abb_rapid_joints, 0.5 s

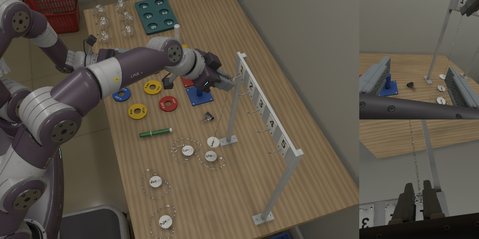R joints -29 38 -1 65 -28 40 40, 647 63 1191, 70 5 -71, -7 100 0, 17. L joints 47 -14 73 106 -65 -80 -166, 423 289 1074, 96 -28 -7, -28 -96 1, 94. Torso joints 714. Camera 421 -480 1875, 10 55 -83, 98 -22 -3
T_ROB_R: MoveAbsJ [-29.1,37.5,-1.1,65.2,-27.8,39.7,40.2], vmax, fine, tool0;
T_ROB_R: g_MoveTo 17.2;
T_ROB_L: MoveAbsJ [47.4,-13.8,72.8,106.2,-65.1,-79.5,-166.1], vmax, fine, tool0;
T_ROB_L: g_MoveTo 94.0;
Set_torso [714.4];

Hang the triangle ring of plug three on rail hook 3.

T_ROB_R: MoveAbsJ [-29.2,37.7,-1.2,64.9,-27.9,39.8,40.2], vmax, fine, tool0;
T_ROB_R: g_MoveTo 30.2;
